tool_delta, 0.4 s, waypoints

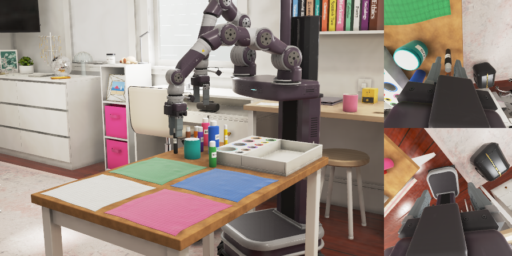R 40 305 2238, 0 100 0, -40 0 92, 94. L -70 381 1862, -1 100 0, -56 0 83, 34. Base. Camera 465, 0 19 98, 100 2 0

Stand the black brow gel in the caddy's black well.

R500500500500500500500 L500501502500500500497
